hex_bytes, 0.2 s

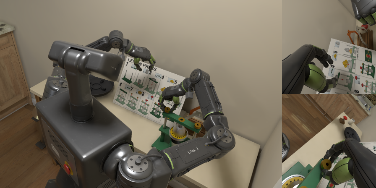R 175 735 833, 0 100 -1, -94 0 35, 21, tips 14 29 124, 24 66 126, 6 64 124, -10 40 63, -21 39 57. L 64 644 1028, 22 95 22, -97 23 -2, 34, tips 14 -22 124, 24 -71 125, 6 -71 125, -10 -40 66, -21 -39 60. Base. Camera 977, 4 62 78, 100 -7 0

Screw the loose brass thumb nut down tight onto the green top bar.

7F78047F58167F9CDDF158008008008008008008008008008017FF7ED80180D7E9800800800800800800A45800800800800800800800800800800800800800800800800800800
